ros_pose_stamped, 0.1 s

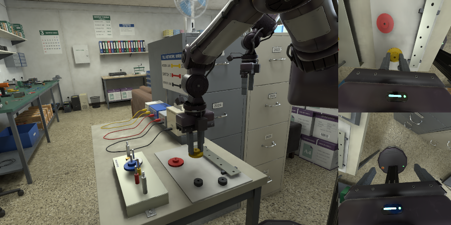R 300 -61 215, 0 0 -100, 0 -100 0, 110. L 354 352 88, 0 -1 -100, -53 -85 0, 24. Base. Camera 95 846 372, 56 -78 -27, -82 -57 -5
right_pose: {position: {x: 0.2998, y: -0.0609, z: 0.2154}, orientation: {x: 1.000, y: 0.000, z: -0.001, w: 0.000}}
right_gripper: {position: 0.1100}
left_pose: {position: {x: 0.3543, y: 0.3515, z: 0.0882}, orientation: {x: 0.961, y: -0.276, z: 0.002, w: 0.003}}
left_gripper: {position: 0.0239}
base: {forward: 0.0000, left: 0.0000, turn_left: 0.000}

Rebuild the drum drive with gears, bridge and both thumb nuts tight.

right_pose: {position: {x: 0.3005, y: -0.0606, z: 0.2152}, orientation: {x: 1.000, y: 0.000, z: -0.001, w: 0.000}}
left_pose: {position: {x: 0.3858, y: 0.3891, z: 0.1090}, orientation: {x: 0.961, y: -0.276, z: 0.001, w: 0.001}}
left_gripper: {position: 0.0000}
base: {forward: 0.0000, left: -0.0001, turn_left: 0.000}
